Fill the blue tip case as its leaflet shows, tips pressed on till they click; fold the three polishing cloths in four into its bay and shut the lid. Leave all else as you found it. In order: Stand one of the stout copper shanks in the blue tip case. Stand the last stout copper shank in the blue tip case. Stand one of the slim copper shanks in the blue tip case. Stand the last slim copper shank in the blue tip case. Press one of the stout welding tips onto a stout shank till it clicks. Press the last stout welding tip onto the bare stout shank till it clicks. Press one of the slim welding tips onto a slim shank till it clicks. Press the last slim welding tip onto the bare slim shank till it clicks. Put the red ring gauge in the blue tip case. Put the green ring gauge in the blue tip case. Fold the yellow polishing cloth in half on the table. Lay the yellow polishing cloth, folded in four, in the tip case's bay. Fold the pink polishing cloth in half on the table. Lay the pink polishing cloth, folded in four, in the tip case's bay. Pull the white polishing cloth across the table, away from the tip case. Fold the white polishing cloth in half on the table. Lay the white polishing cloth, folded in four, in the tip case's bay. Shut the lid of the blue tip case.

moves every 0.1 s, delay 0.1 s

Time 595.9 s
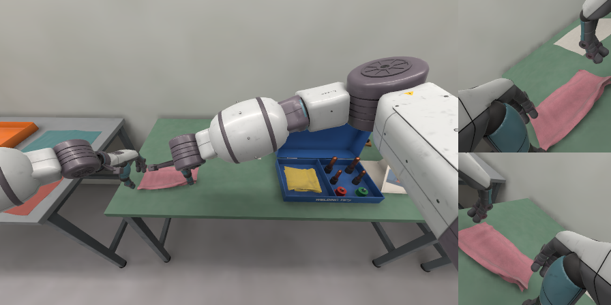C543 R462633360500600501477499597055t521520653i530595655m506596654e576540335 L407639359500600500489500401059t521482654i530403655m506402655e332551248 E500544

R538477491499499500500 L507499507500511500500
R539478490 L507499507500511500500
R540480491499499499500 L507500507500511500500
R541483491 L506500507500511500500
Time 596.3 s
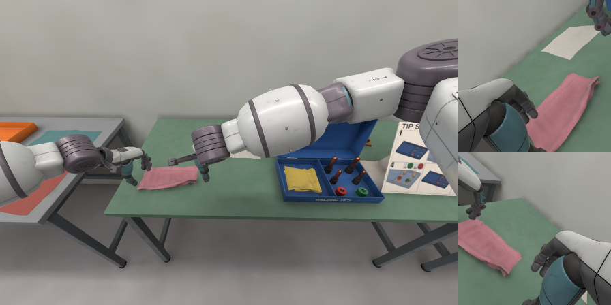C543 R478623356499600501476499597055t521520653i530595655m506596654e593531330 L410638361500600500473500404059t521482654i530403655m506402655e333550251 E500544

R542486492 L506499507500511500500
R543489491500499500500e544488476 L507499507500511500500
R544491491 L507500507500511500500
R544491492499499500500 L506500506500511500500
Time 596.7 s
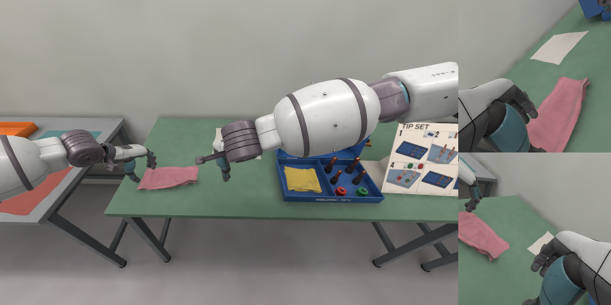C543 R496618353500600501475499597055t521520653i530595655m506596654e611527321 L413638365499600500457500409059t521482654i530403655m506402655e334551254 E500544

R544493491499499499500 L506500506500511500500
R544491492e542493467 L507499507500511500500
R544491491499499500500e541493463 L506500506500511500500
R544491491499499500500e541496460 L505501505500510500500
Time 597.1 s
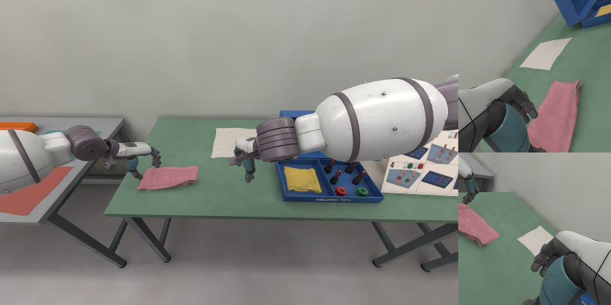C543 R518614348500600501473500596055t521520653i530595655m506596654e634523304 L416638367499600500441500419059t521482654i530403655m506402655e336551259 E500544

R544491491500499500500e538498458 L506500504500510500500
R544493491 L507503503499511500500
R544492492499499500500 L507502503499511500500
R544492491 L506503504500511500500
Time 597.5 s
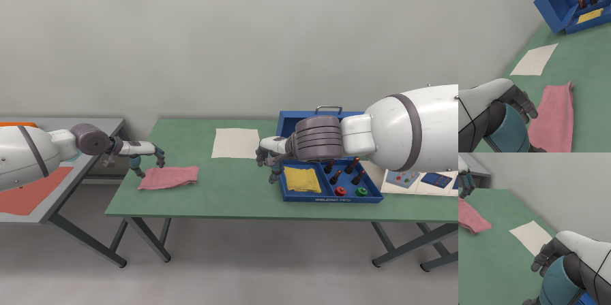C543 R534611346500600501472499596055t521520653i530595655m506596654e647524290 L418639369499600500431500428059t521482654i530403655m506402655e337551262 E500544

R545493492500499499500 L506502504500511500500
R545495493500499499500e529506449 L505502503500511500500
R545497494 L506502503500511500500
R545499495 L506502504499511500500
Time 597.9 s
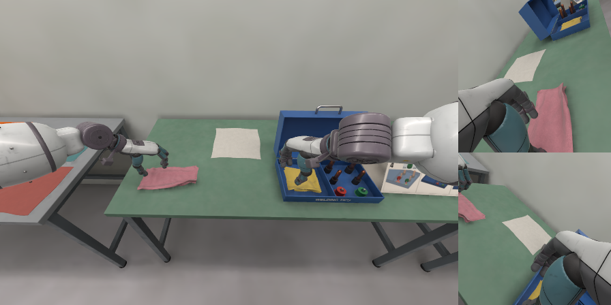C543 R553608342500600501471499596055t521520653i530595655m506596654e661526268 L420640370499600500420500440059t521482654i530403655m506402655e339552266 E500544

R545500495499500500500 L507501504499511500500
R546501495 L506503503499511500500
R546500495 L506503503500511500500
R546499495 L506501504500510500500e507500513
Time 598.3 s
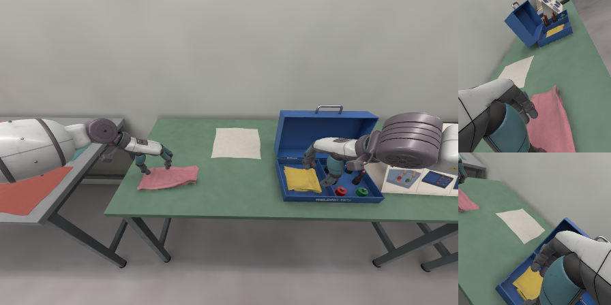C543 R572608340500600500470500596055t521520653i530595655m506596654e669533246 L423640372499600500411499454059t521482654i530403655m506402655e342555270 E500544

R545500495 L506502503500510500500
R545500495500499500500 L506502504500511500500
R546501495 L506504503499511500500
R545500495 L506504504499511500500
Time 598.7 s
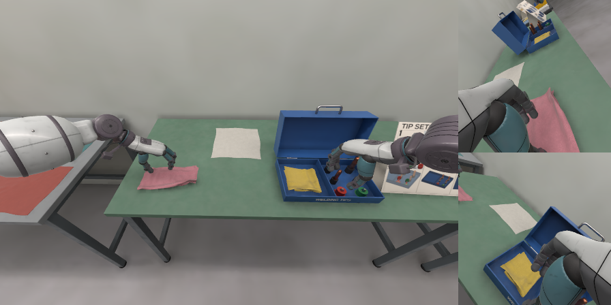C543 R592607338500600500469500595055t521520653i530595655m506596654e673541227 L426641373500600500405500469059t521482654i530403655m506402655e344556275 E500544

R545500495e499517465 L506508503500511500500
R545500495e498518469 L505511503500510500500
R541500496e498515473 L504514502500509500500
R535501496e498509479 L502515502500507501500
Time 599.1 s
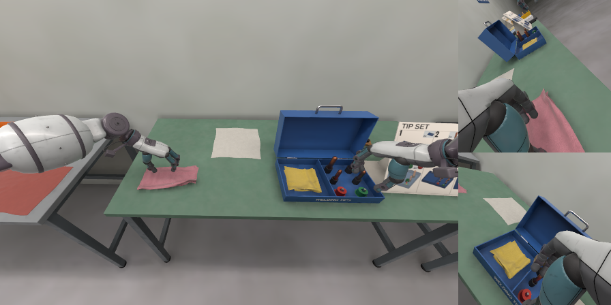C543 R613607336500600500469500595055t521520653i530595655m506596654e673550208 L428645374500600500401500486059t521482654i530403655m506402655e349560282 E500544

R525500498e498506488 L502512502500505501500
R515500499 L501508501500503500500
R507500500
L500502500
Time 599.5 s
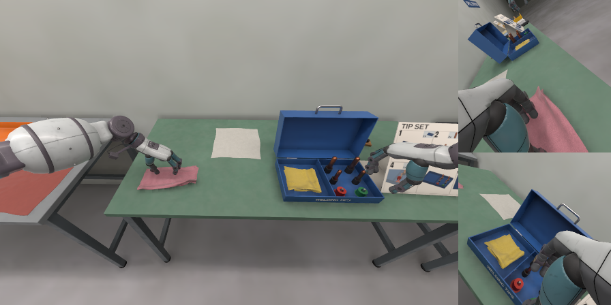C543 R620608335500600500469500595055t521520653i530595655m506596654e672552205 L428649375500600500400500491059t521482654i530403655m506402655e351562284 E500544

hold
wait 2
L500501500
L500504499
L501506499
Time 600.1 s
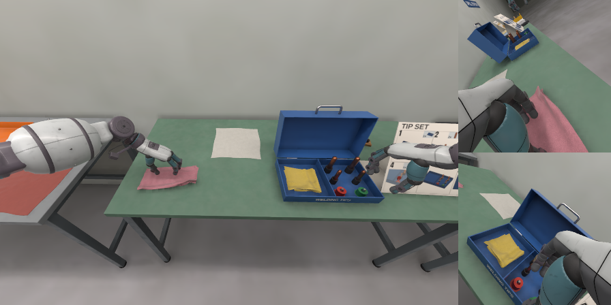C543 R621608335500600500470500595055t521520653i530595655m506596654e672552205 L429650375500600500400500491059t521482654i530403655m506402655e351562284 E500544

L501507499499501500500
L501506500
R500500500 L501505500
L500503500
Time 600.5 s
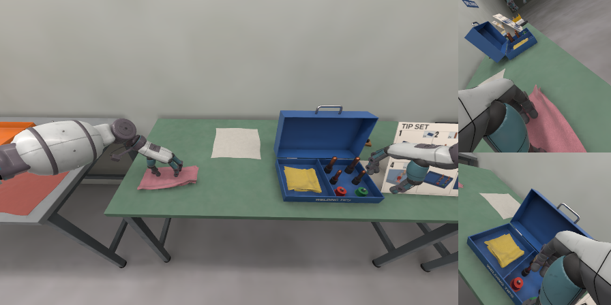C543 R620608335500600500470500595055t521520653i530595655m506596654e672552205 L429652375500600499400500492059t521482654i530403655m506402655e352563284 E500544

hold
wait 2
L500501500
L500503500
L500504500
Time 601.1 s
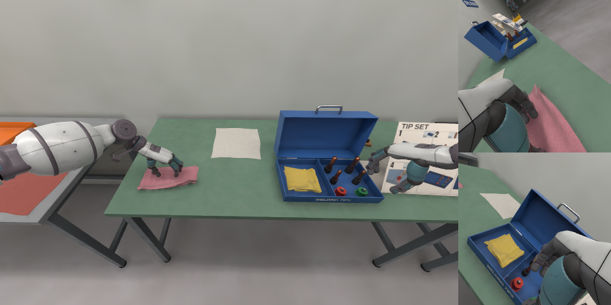C543 R620608335500600500470500595055t521520653i530595655m506596654e672552205 L429653375500600499400500492059t521482654i530403655m506402655e352564284 E500544

L500505500
L500504500
L500504500
L500504500
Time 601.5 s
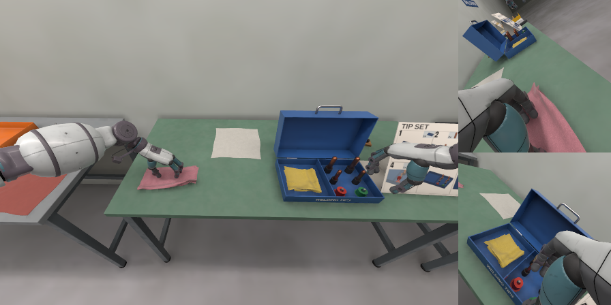C543 R620608335500600500470500595055t521520653i530595655m506596654e672552205 L429655375500600499400500492059t521482654i530403655m506402655e352565285 E500544

L500505500
L500504500
L500504500
L500505500
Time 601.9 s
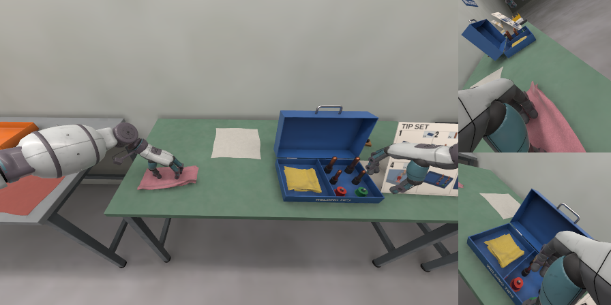C543 R620608335500600500470500595055t521520653i530595655m506596654e672552205 L429657375500600499400500492059t521482654i530403655m506402655e352566285 E500544

Li500499500m500499500
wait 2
Lt500501499
Lm500499500
hold
Li500498500
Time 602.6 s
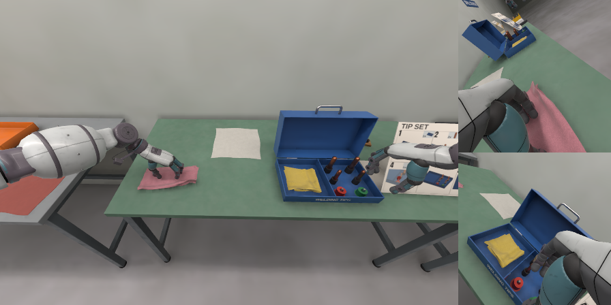C543 R620608335500600500470500595055t521520653i530595655m506596654e672552205 L429657375500600500400500492060t521483653i530403655m506402654e352566285 E500544

L500505499m500499500
hold
Lt500499501
Lm500499501
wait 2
Lt500496500i500503500m500503500
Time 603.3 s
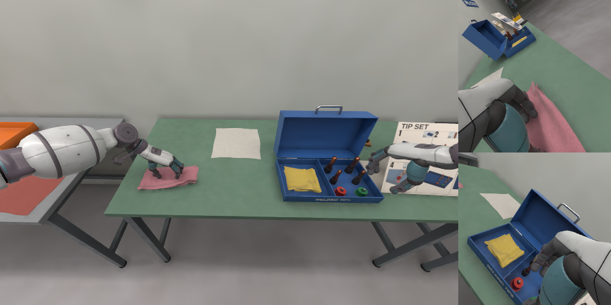C543 R620608335500600500470500595055t521520653i530595655m506596654e672552205 L429657375500600500400500492060t521482654i530402654m506402654e352566285 E500544

Lt500495500i500505500m500505500
L499505500
Lt500495499i500505500m500505500
Lt500495499i500505500m500505500
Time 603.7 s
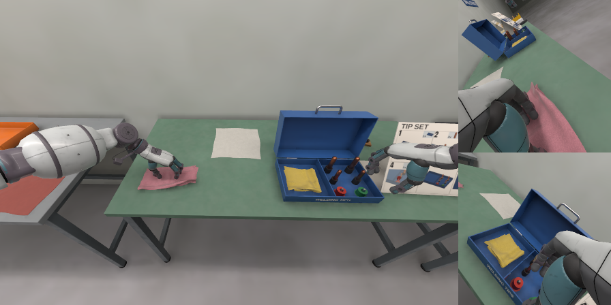C543 R620608335500600500470500595055t521520653i530595655m506596654e672552205 L429657375500600500400500492054t521480654i530405654m506407654e352566285 E500544

Lt500495500m500505500
Lt500496500i500505500m500505500
Li500504500m500505500
Lt500496500i500504500m500505500
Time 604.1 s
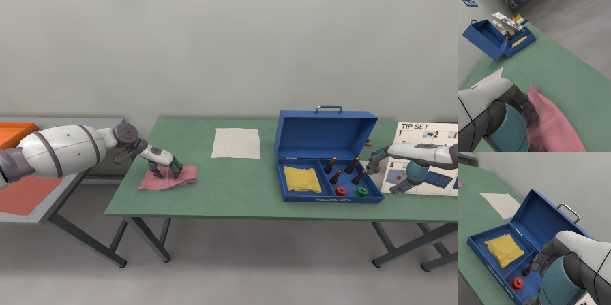C543 R620608335500600500470500595055t521520653i530595655m506596654e672552205 L429657375500600500400500492044t521476653i529410654m506413654e352566285 E500544

Lt500495500i500504500m500505500
Li500504500m500505500
Lt500494500i500504500m500505500
Lt500494500i500504500m500505500
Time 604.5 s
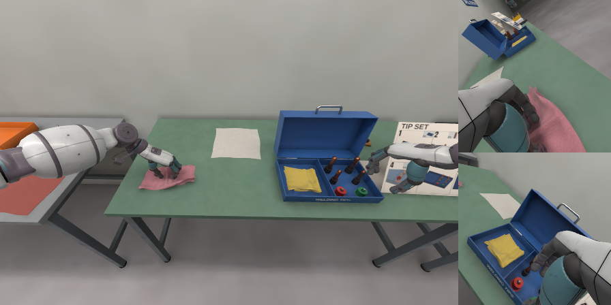C543 R620608335500600500470500595055t521520653i530595655m506596654e672552205 L429657375500600500400500492036t521473653i529415654m506419654e352566285 E500544

Lt500494500i500504500m500505500
Lt500493499i500504500m500505500
L501504499t500493499i501504500m500505500
Lt500493499i501503500m500505500
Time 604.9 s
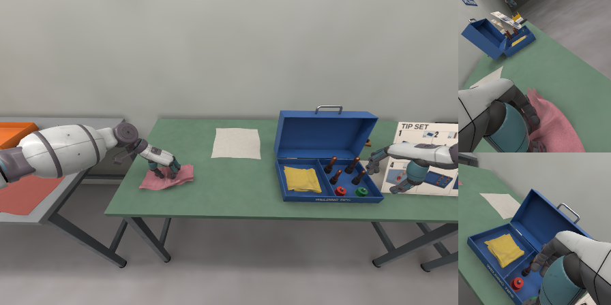C543 R620608335500600500470500595055t521520653i530595655m506596654e672552205 L429657375499600500400499492026t521469653i529420654m506425654e352566285 E500544

Lt500495500i500503500m500505500
L500505499t500496500i500503500m500505500
Lt500496500i500503501m500505500
Lt500495500m500505500
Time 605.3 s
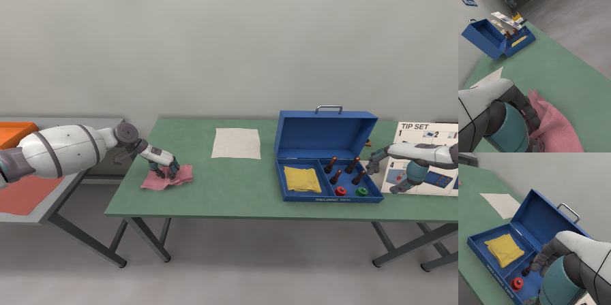C543 R620608335500600500470500595055t521520653i530595655m506596654e672552205 L429657375499600500400499492015t521464653i530425654m506432654e352566285 E500544

L500505500t500494500i500503501m500505500
Lt500494500i500504500m500505500
Lt500494500i500505500m500505500
Lt500494500i500505500
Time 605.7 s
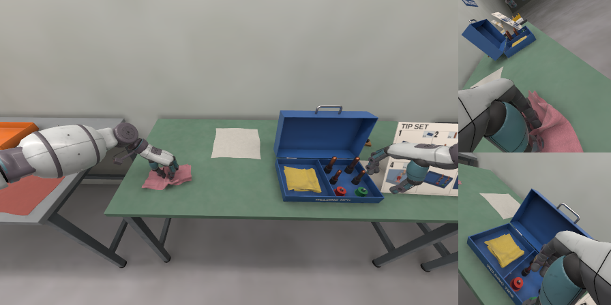C543 R620608335500600500470500595055t521520653i530595655m506596654e672552205 L429657375500600500400500492004t521459654i530431654m506438655e352566285 E500544

L500505499t500493500i500505500
Lt500492499i500505500
Lt500491499i500506500
L501505499t500490499
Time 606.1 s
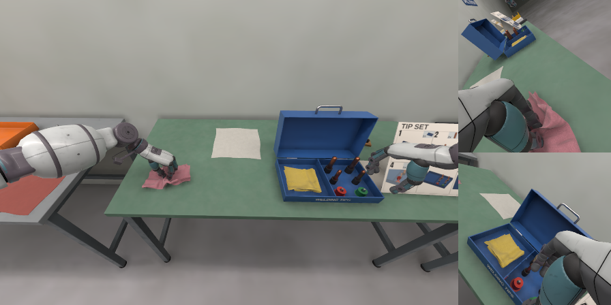C543 R620608335500600500470500595055t521520653i530595655m506596654e672552205 L429657375499600500400499492000t521457655i530435655m506438655e352566285 E500544

Lt501490497i500505498m500503499
Lt502479494i499511496m500506497
L500505500t503470489i499516493m501509495
L500504500t503468488i499517493m501509495
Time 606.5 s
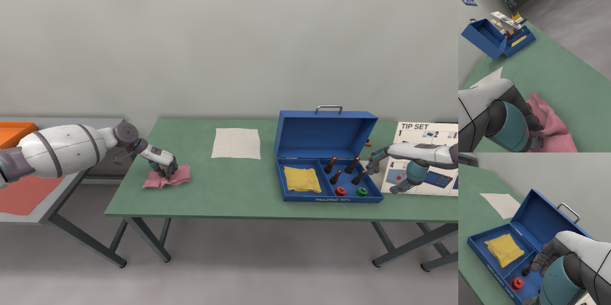C543 R620608335500600500470500595055t521520653i530595655m506596654e672552205 L429656375499600500400499492000t521457655i530438655m505439655e352566285 E500544

hold
hold
L501505499
Li497517493
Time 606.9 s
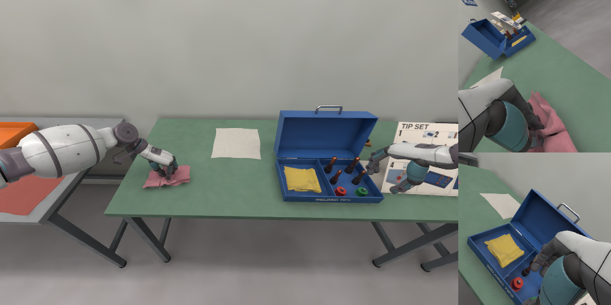C543 R620608335500600500470500595055t521520653i530595655m506596654e672552205 L429657375499600500400499492000t521455655i532438655m505439655e352566285 E500544

hold
hold
Li495515493
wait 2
Lt503470489
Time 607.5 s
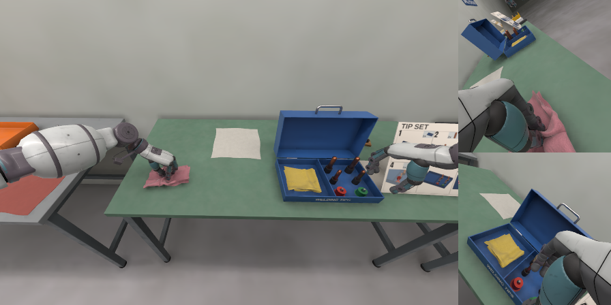C543 R620608335500600500470500595055t521520653i530595655m506596654e672552205 L429657375499600500400499492000t521455655i534439654m505439655e352566285 E500544

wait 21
L500503500
L500501500
L500496499
R500500500 L500491499
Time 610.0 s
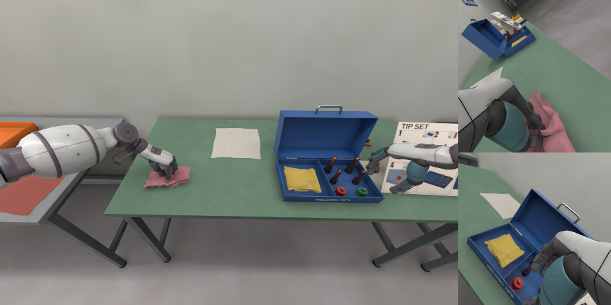C543 R620608335500600500470500595055t521520653i530595655m506596654e672552205 L429656375499600499400499492000t521454654i534438655m505438655e352566285 E500544

L500486500
L500485500
L500484500501500499500
L501484500
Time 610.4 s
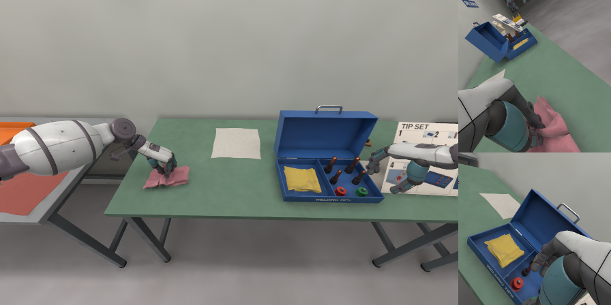C543 R620608335500600500470500595055t521520653i530595655m506596654e672552205 L429651375500600500400500492000t521454654i534438655m505438655e351564284 E500544

L501484499
L501485499
L500485500e498491500
L500484500
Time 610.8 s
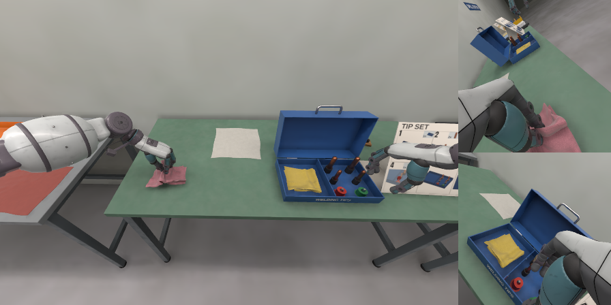C543 R620608335500600500470500595055t521520653i530595655m506596654e672552205 L429644374501600501400501492000t521454654i534438655m505438655e350562282 E500544

L501483500
L501484499499501500500
L501484500
L502485500
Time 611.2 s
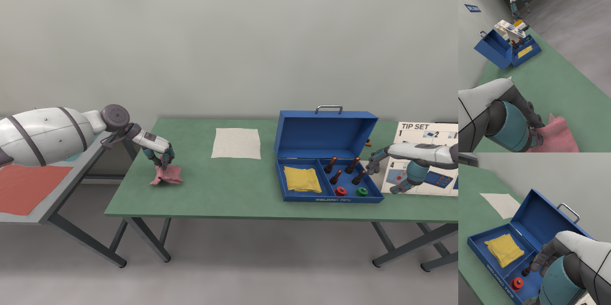C543 R620608335500600500470500595055t521520653i530595655m506596654e672552205 L430636374500600500400500493000t521454654i534438655m505438655e349558282 E500544

L502485500500501500500
L503484499
L503484499500501500500
L503484499e500492502
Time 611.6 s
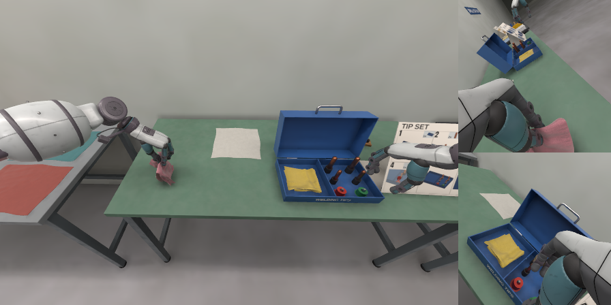C543 R620608335500600500470500595055t521520653i530595655m506596654e672552205 L431630374500600500400501493000t521454654i534438655m505438655e349557282 E500544

L503485500500501500500e500491502
L504485500500502500500
L504486499
L504488499
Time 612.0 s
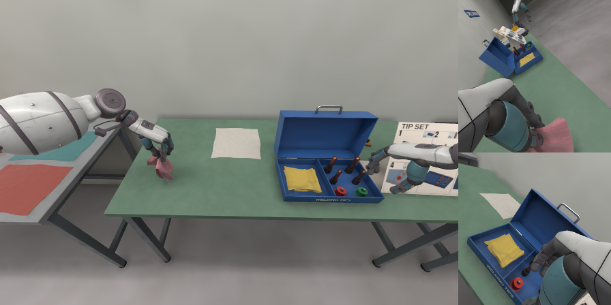C543 R620608335500600500470500595055t521520653i530595655m506596654e672552205 L432623374500600500400500496000t521454654i534438655m505438655e348554283 E500544

L502491500
L501495500500501500500
L500498500
hold
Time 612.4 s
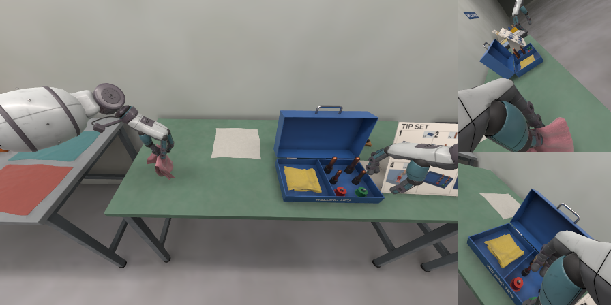C543 R620608335500600500470500595055t521520653i530595655m506596654e672552205 L433620374500600500400500497000t521454654i534438655m505438655e348553283 E500544

hold
hold
hold
hold
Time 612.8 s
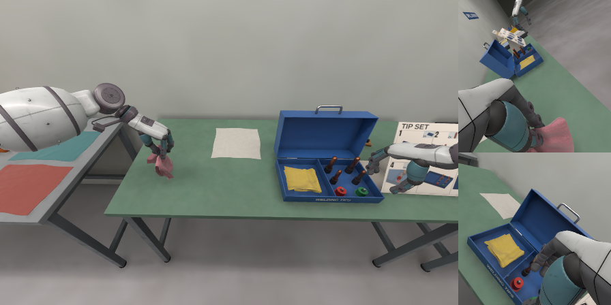C543 R620608335500600500470500595055t521520653i530595655m506596654e672552205 L433620374500600500400500497000t521454654i534438655m505438655e349553283 E500544

hold
hold
hold
L504499500
L508499500
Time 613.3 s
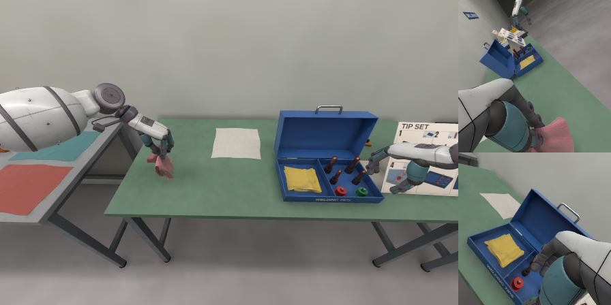C543 R620608335500600500470500595055t521520653i530595655m506596654e672552205 L433620374500600500400500497000t521454654i534438655m505438655e349553283 E500544

L516497499
L522496499
L528495498500501500500e508497512
L532495498e510497514
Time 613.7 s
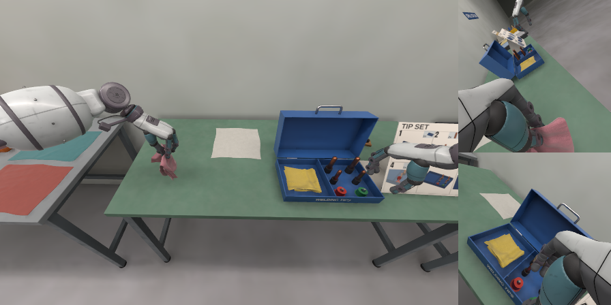C543 R620608335500600500470500595055t521520653i530595655m506596654e672552205 L439619373500600500400500497000t521454654i534438655m505438655e350553285 E500544

L534494498e512497516
L533495499e512498515
L533497498e513500516
L533498498e514501516
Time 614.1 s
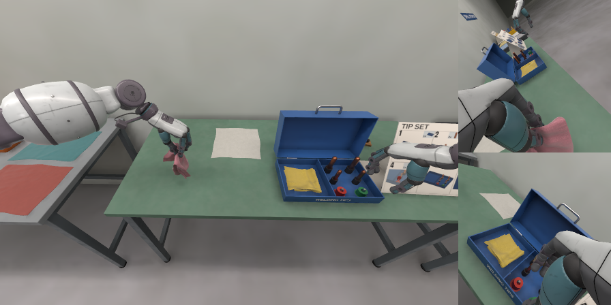C543 R620608335500600500470500595055t521520653i530595655m506596654e672552205 L453617373500600500400500498000t521454654i534438655m505438655e355551292 E500544

L534499499500501500500e515501517
L534498500e516500517
L534500499e516501517
L533498499500500499500e516499516
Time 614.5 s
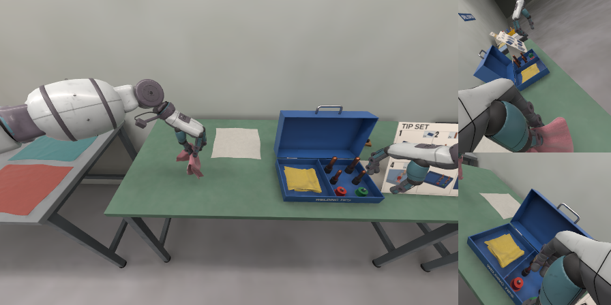C543 R620608335500600500470500595055t521520653i530595655m506596654e672552205 L467616372500600500400500498000t521454654i534438655m505438655e361552299 E500544

L533500498e517500516
L534498500e518499516
L534500499
L533500499
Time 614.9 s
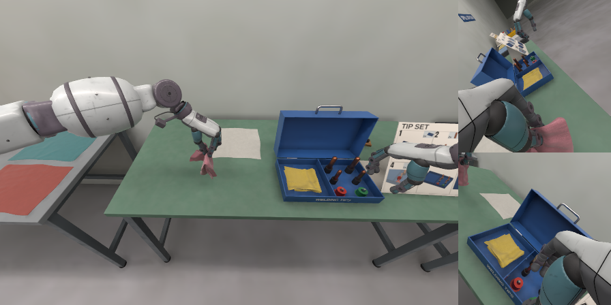C543 R620608335500600500470500595055t521520653i530595655m506596654e672552205 L481616372500600499400500498000t521453654i534438655m505438655e369551306 E500544

L534499499
L534499499e521498516
L534499499e522497516
L533499499500501500500e522498515
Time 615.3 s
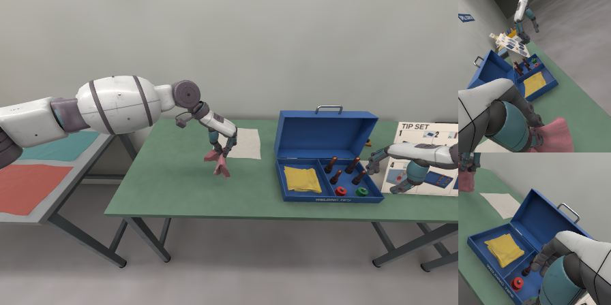C543 R620608335500600500470500595055t521520653i530595655m506596654e672552205 L496616372500600499400500499000t521453654i534438655m505438655e377551313 E500544

L533500499e523500515
L533499500e523499514
L534499499e524500514
L534498499501500499500e524499513
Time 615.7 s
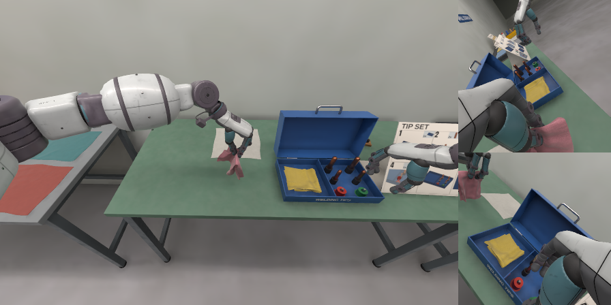C543 R620608335500600500470500595055t521520653i530595655m506596654e672552205 L511616372500600499400500499000t521453654i534438655m505438655e390551321 E500544

L533500499e525499513
L533499499
L534500499
L534500500
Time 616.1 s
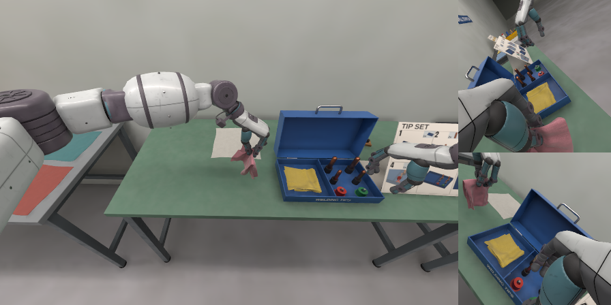C543 R620608335500600500470500595055t521520653i530595655m506596654e672552205 L526615371500600500400500499000t521453654i534438655m505438655e401551326 E500544

L534500500e528498511
L533501499e528497510
L530500499e526498509
L525501499e522500507
